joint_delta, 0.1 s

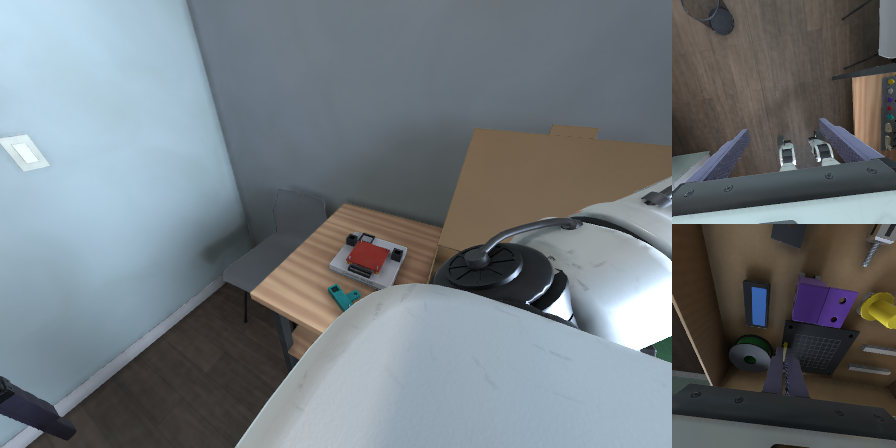R joints 53 144 -146 107 -102 26 -36, -284 -526 38, -41 -1 -91, 2 -100 0, 5. L joints 85 25 -79 92 -94 99 -115, 479 95 192, 0 0 -100, 0 -100 0, 128. Torso joints 403. Base. Head -60 34. Camera 114 -77 590, 41 -72 -57, -87 -50 0

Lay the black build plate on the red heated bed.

R430484517522552460481495 L499500500499499499499500 B500500500 E501500
